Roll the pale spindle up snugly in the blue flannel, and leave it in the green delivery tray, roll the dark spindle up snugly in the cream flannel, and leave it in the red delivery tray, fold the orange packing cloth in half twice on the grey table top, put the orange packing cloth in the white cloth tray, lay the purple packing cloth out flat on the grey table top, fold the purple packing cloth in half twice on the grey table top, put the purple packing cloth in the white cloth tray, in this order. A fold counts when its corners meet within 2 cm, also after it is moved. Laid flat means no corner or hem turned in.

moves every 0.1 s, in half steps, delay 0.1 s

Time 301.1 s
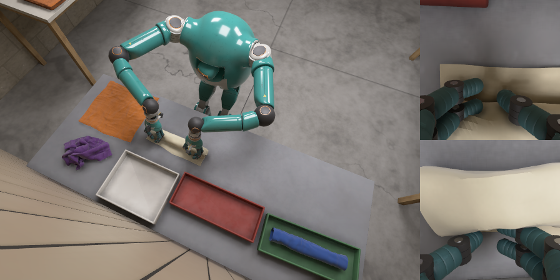C566 R430770375490597477591500460013t500484646i512514647m488514646e396698449 L484769351490597477409500541013t500516645i512485647m488486646e564702372

R500504497 L498504496
R498504496 L498506496m500500501
R498506496 L498506496
R498506496 L498504496
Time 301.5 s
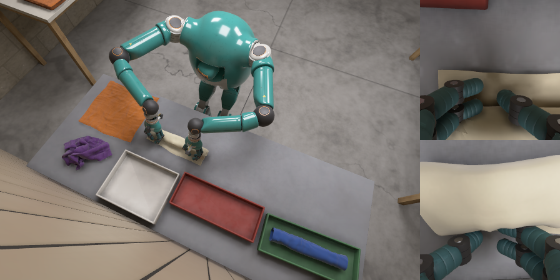C566 R430771374490597477591500460013t500484646i512515647m488514646e396699448 L484769350490597477409500541013t500516645i512485647m488486646e563702372

R498504496 L498504496
hold
R498500499500502500500
hold
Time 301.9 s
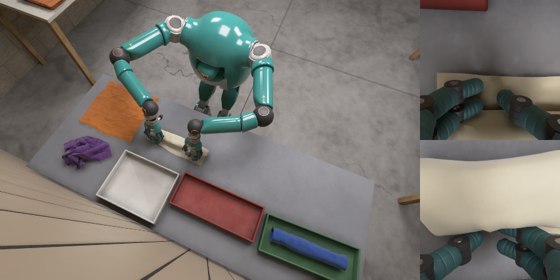C566 R429772373490597476592500460013t500484646i512515647m488514646e396700448 L483770349490597477409500541013t500516645i512485647m488486647e562703372

hold
R498498496 L499500494
R498496490 L496498489
R497494487 L494494488
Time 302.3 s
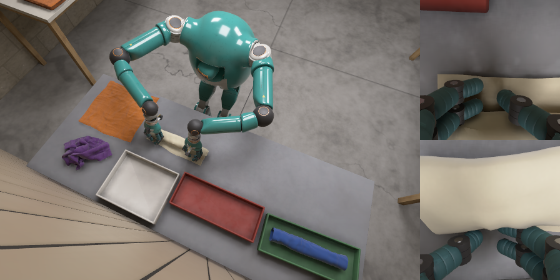C566 R429772373490597477591500459013t500484646i512515647m488514646e396700448 L483770348490597477409500541013t500516645i512485647m488486647e562703372

R496490489500498500500 L494492488
R496484492 L496486492
R500478497 L497480497
R500474500 L500474500
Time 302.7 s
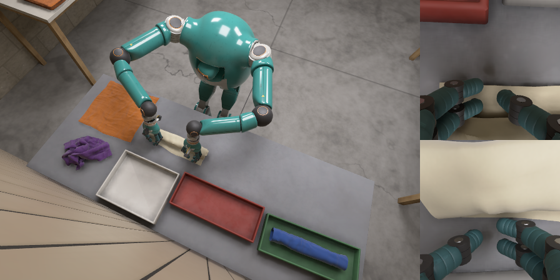C566 R428769371490597477591500460013t500484646i512515647m488514646e397699447 L482768346490597477409500541013t500516645i512485647m488486647e561702372

R499472502 L500472500
R499474502 L500474500
R500478503 L500478503
R504482508 L504482508
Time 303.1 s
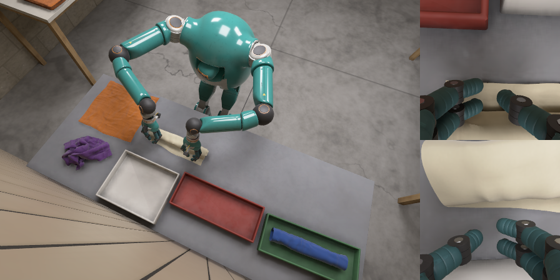C566 R428763371490597476591500460013t500484646i512515647m488514646e397696448 L482762346490597477409500541013t500516645i512485647m488486647e562699372

R507486516 L509484515
R509490520 L511488519
R508492519e494484511 L509492520
R506494515e495486509 L507496516
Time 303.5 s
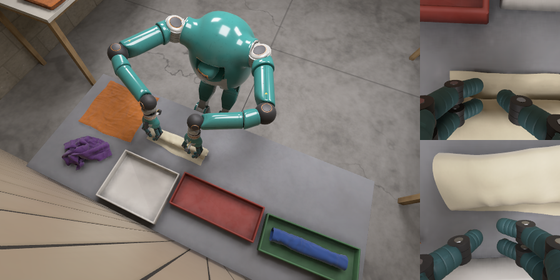C566 R430761374490597476592500460013t500484646i512515647m488514646e396694449 L484759350489597476409500541013t500516645i512485647m488486647e564697372

R506496512 L506498512
hold
hold
hold
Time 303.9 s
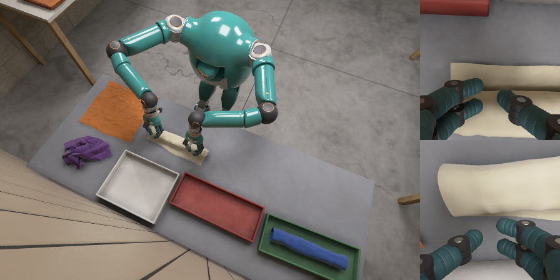C566 R431760376490597476591500460013t500484646i512515647m488514646e395693450 L485759352490597476409500541013t500516645i512485647m488486647e565697372

R503502505 L502500507
R507504511 L504502514
R506506512 L504506514
R502506510499502502500 L505508509
R501508506 L503508505
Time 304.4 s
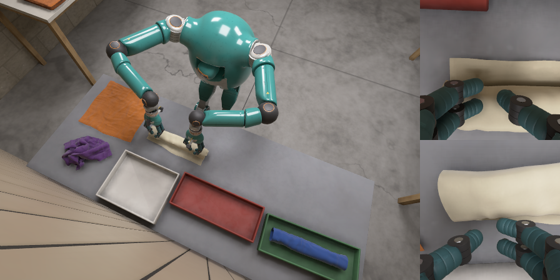C566 R432761378490597476591500460013t500484646i512515647m488514646e394693451 L485759354490597476409500541013t500516645i512485647m488486647e566697372

R500510503 L502508504
R502512501 L500512503
R502512501 L500512500
R500508500 L498508499
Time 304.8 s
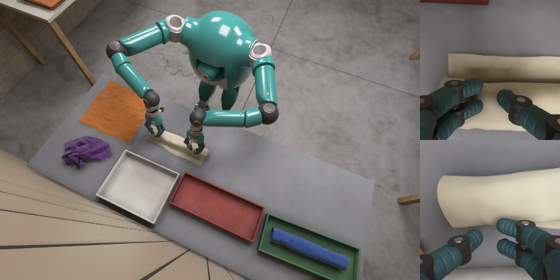C566 R432763379489596476591500459013t500484646i512515647m488514646e394694451 L486761355490597476409500541013t500516645i512485647m488486647e566698372

hold
hold
hold
R500502500 L501502498
R498504499 L501504498
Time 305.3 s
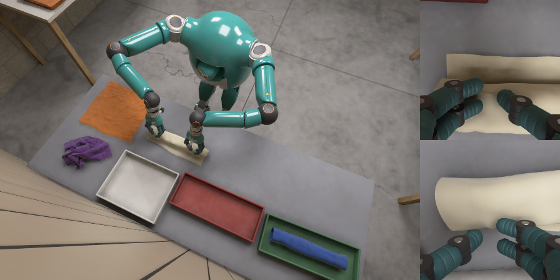C566 R432764379489596476591500459013t500484646i512515647m488514646e394694451 L486762355490597476409500541013t500516645i512485647m488486647e566698372

R498506499 L500504500
R500506497 L498506499
R501506498 L498506499
R500506500 L500506500
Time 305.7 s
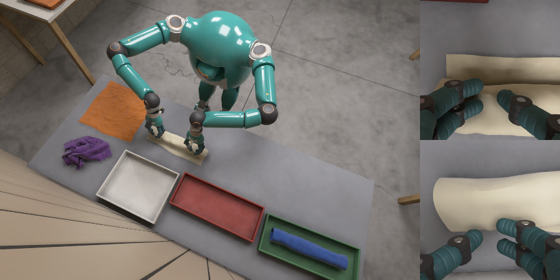C566 R432765379489596476591500459013t500484646i512514646m488514646e394695451 L486763354490597476409500541013t500516645i512485647m488486647e566699372

R498506499 L500506500m500499500
R498506499
L498506499
Lm500498501
Ri500502501
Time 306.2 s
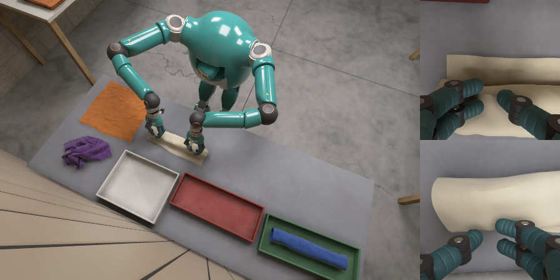C566 R432765378489596476591500459012t500484646i512513646m488514646e394695451 L486763354490597476409500541013t500516645i512485647m488486646e566699372

hold
Ri500502502 Lm500497502
Ri500503502
hold
R498506499 L498506499
R497506495 L497506497
R497506495 L497506495m500497502
R497504495i500504502 L497504495
R495504493 L497504495
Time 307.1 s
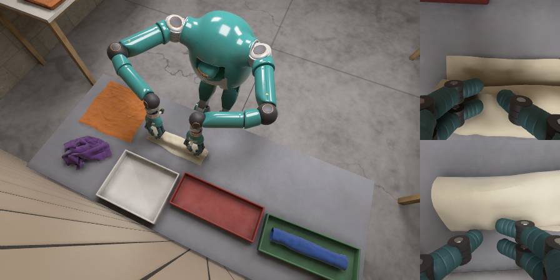C566 R431765378489596476591500459012t500484646i512513646m488514646e395695451 L485763354490597476409500541013t500516645i512485647m488486646e565699372

R496506492 L496506492
R498506493 L496506492
R498504493 L497504495m500497502
R497504495 L497504495
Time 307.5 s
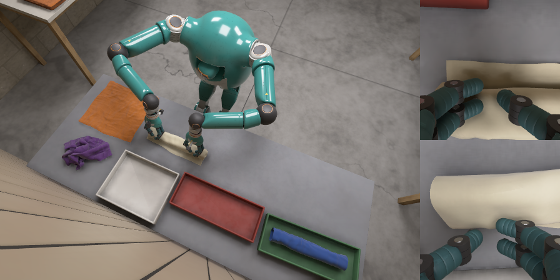C566 R431765377489596476591500459013t500484646i512514647m488514646e395695450 L485763352490597476409500541013t500516645i512485647m488486647e565699372

R498506493 L497506495m500496501
R498506493i500504501 L497506495
R498506493 L498506493m500497501
hold
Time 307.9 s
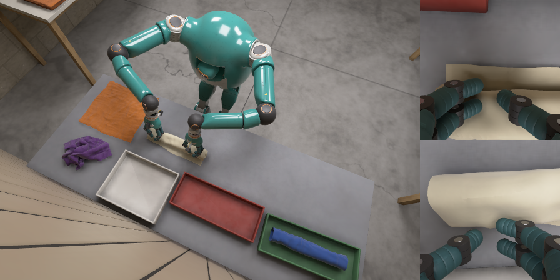C566 R430765375489596476591500459013t500484646i512514647m488514646e395696450 L484763351490597476409500541013t500516645i512485647m488485647e564699372

hold
R500504500
hold
L500506500
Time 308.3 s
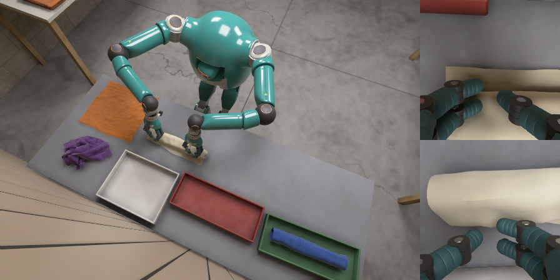C566 R430765375489596476591500459013t500484646i512515647m488514646e396696449 L484763351490597476409500541013t500516645i512485647m488485647e564699372

hold
R500506497 L500508497m500498501
R498508496
R498508496 L500508497
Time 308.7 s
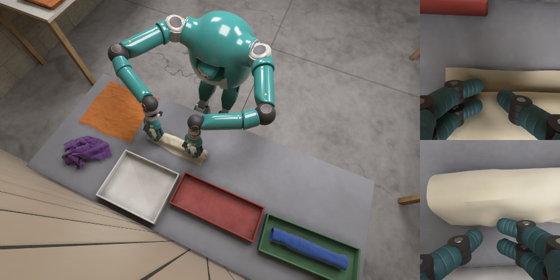C566 R430765374489596476591500459013t500484646i512515647m488514646e396696449 L484763350490597476409500541013t500516645i512485647m488485647e564699372

R500506497 L500508497
R500506497i500503502 L498508496
R500508497
R500508497 L500506497m500498500
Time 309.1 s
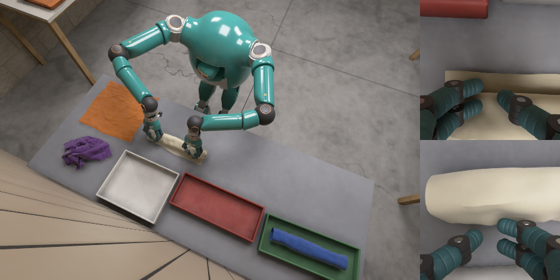C566 R429766374489596476591500459013t500484646i512515647m488514646e396696449 L483764349490597476409500541013t500516645i512485647m488485647e563700372

R500504497i500501501 L500506497
R500504497 L497504497
R500504497i500500499 L498504499
Ri500500499 Lm500501500
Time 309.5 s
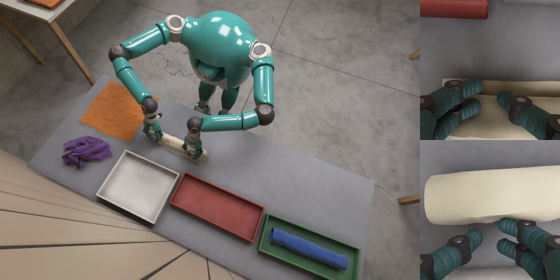C566 R429767373489596476591500459014t500484646i512516648m488514646e396697448 L483765349490597477409500541014t500516645i512485647m488483647e563700372

R500502500i500500499
Ri500499499 L500500500
Lm500501500
R500502500i500499500 L498502499m500501500
R500504497 L498504499
R498504496i500499500 L498506496m500501500
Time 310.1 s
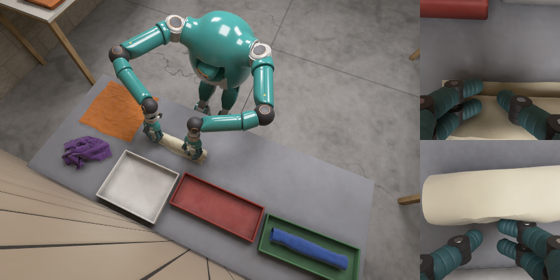C566 R429767373489596476591500459013t500484646i512515647m488514646e396697448 L483765349490597477409500541013t500516645i512485647m488485647e563700372

R497506495 L498506496m500502500
R497506495 L498506496
R498506496 L498506496
R500506497 L498506496
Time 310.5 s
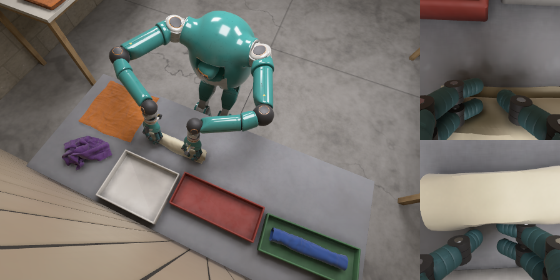C566 R429768372489596476591500459013t500484646i512515647m488514646e397698448 L483766348490597477409500541013t500516645i512485647m488486647e562701372

R500506497 L498506496
R498506496 L498504496
R498506496 L498504496
R498504496 L498506496m500500499
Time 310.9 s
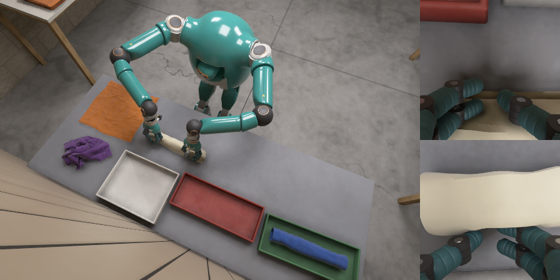C566 R428769371489596476591500459013t500484646i512514647m488514646e397698447 L482767347490597477409500541013t500516645i512485647m488486647e562702372

R498504496 L498506496m500499500
R498506496 L497506497m500499500
R498506496 L498506496
R498504496 L498506496
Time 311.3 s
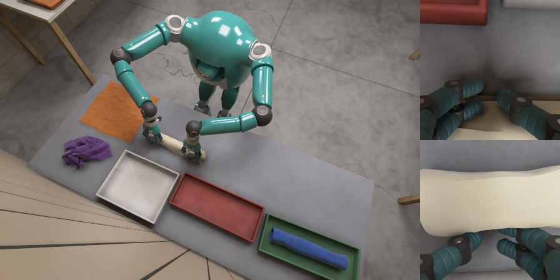C566 R428771370489596476591500459013t500484646i512514647m488514646e398699447 L482768346490597477409500541013t500516645i512485647m488486647e561702372

R498504496 L498504496
R498504496 L500504497
hold
hold
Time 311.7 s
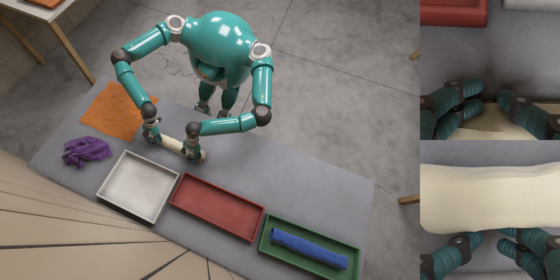C566 R427771369489596476591500459013t500484646i512514647m488514646e398700446 L482769345490597477409500541013t500516645i512485647m488486647e560703372

L500500500
hold
R498498499 L498500499
R497498495 L497498495m500499500
R496496489501498498500 L495494491
R496494486 L493492487499500502500
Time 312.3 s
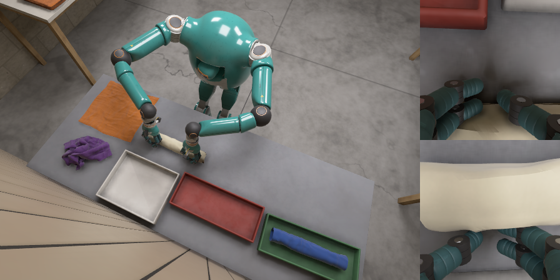C566 R427771369489596476591500459013t500484646i512514647m488514646e398700446 L481769345490597477409500541013t500516645i512485647m488485647e560703372

R496488489 L494488488
R498482496 L498484493m500501500
R498476499 L500478497
R500472500 L500476500
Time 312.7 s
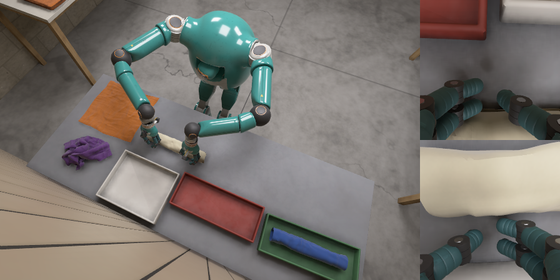C566 R426768367490597476592500460013t500484646i512514647m488514646e399699445 L480766343489597476409500541013t500516645i512485647m488485647e559702372

R502474501 L502476501
R500478503 L502480501
R502482507 L502484507
R504484514 L506486515
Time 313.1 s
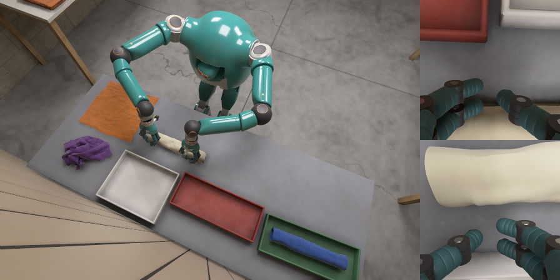C566 R426763367490597476591500460013t500484646i512514647m488514646e399697446 L480761343489596476409500541013t500516645i512485647m488486647e560699372

R508488519 L508488519
R508492522 L509490520
R508494519 L509494518
R507496516 L507496516
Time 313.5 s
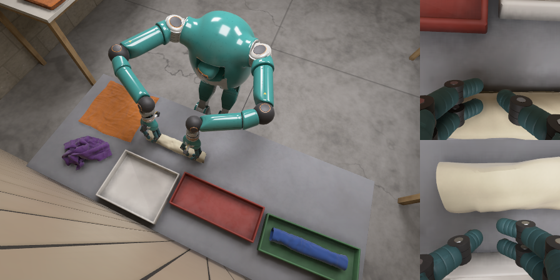C566 R428760371490597476591500460013t500484646i512514647m488514646e397695448 L482759347489596476409500541013t500516645i512485647m488486647e562698372

R505498509
L502500504
hold
hold
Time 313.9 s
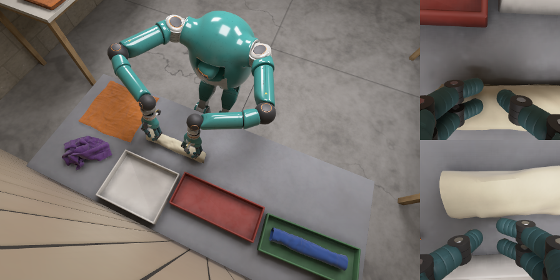C566 R429760373490597476591500460013t500484646i512514647m488514646e396694449 L483759349489596476409500541013t500516645i512485647m488486647e563697372

hold
R502500501502496501500i500501500m500501500 L501500498502496501500t500501500m500499500
R502500501502490501500t500498500i500502500m500503500 L500500500502490501500t500502500i500498500m500497500
R502500501502484501500 L502500501502484501500t500502500
R502500501503478503500t500496500i500504500m500504500 L502498501503478503500t500503500i500496500m500496500
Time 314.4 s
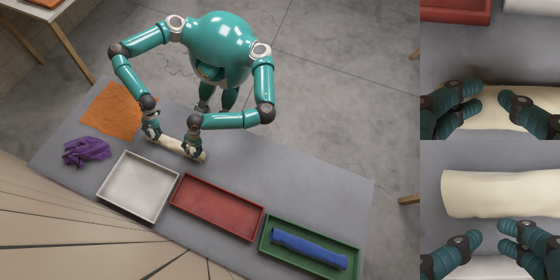C566 R429760373490597477593501464015t500483646i512516647m488516646e396694449 L483759349490597476407499536015t500517645i512484647m488484647e563698372

R503500503505474504500i500503500e500492500 L503498503506472502500t500503500i500497500
R504498501505470504500t500497500i500504500m500503500 L503500503506470502500t500504500i500496500m500496500
R503498503505468504500t500497500m500503500 L504500501505470504500
R503496503505468504500t500497500i500504500m500504500 L503498503505470504500t500504500i500496500m500496500
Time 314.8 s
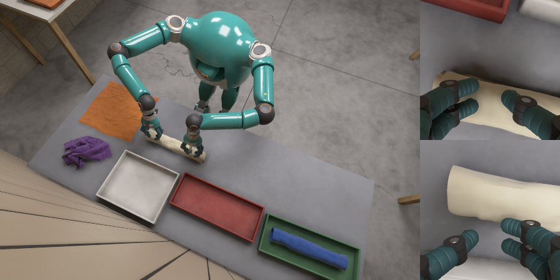C566 R430760373492597478599504484022t500480646i512519647m488519646e396694449 L484758349492597478401496516023t500521646i512481647m488480647e562698372

R503500503505470504500t500497500 L505500504506468502500
R504500501506470502500t500497500i500504500m500503500 L503498503506468502500t500504500i500496500m500496500
R504500501506468502500t500497500m500503500 L503498503505468504500
R505498504505468504500t500497500i500503500m500503500 L503498503505470504500t500504500i500496500m500496500
